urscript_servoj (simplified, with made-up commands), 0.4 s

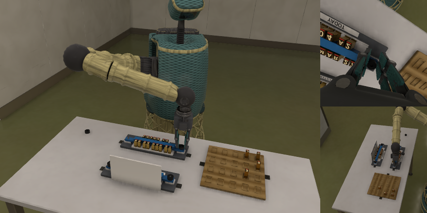R joints 118 33 67 122 107 73 -92, 584 -27 936, 1 0 -100, 13 99 0, 25. Torso joints 544. Base. Camera 1622 -179 1703, -87 4 -49, 3 100 2
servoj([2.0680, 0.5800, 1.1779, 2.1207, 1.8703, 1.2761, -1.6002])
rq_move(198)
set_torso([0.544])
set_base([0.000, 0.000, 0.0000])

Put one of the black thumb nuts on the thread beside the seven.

servoj([2.1146, 0.5435, 1.1149, 2.1058, 1.9048, 1.2109, -0.9854])
rq_move(222)
set_base([0.000, 0.000, 0.0001])
